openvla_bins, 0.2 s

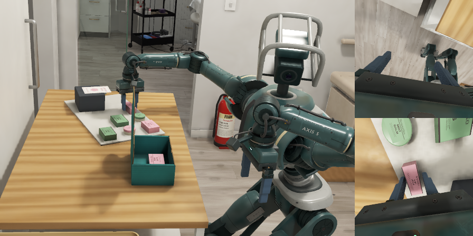R -206 -49 1925, -7 91 41, -88 13 -45, 42. L 197 172 1150, -8 91 41, -23 -41 88, 110. Base. Camera 1639, 8 -91 -40

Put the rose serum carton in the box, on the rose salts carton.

128 132 130 128 128 128 91 128 128 128 128 128 128 255 128 128 128
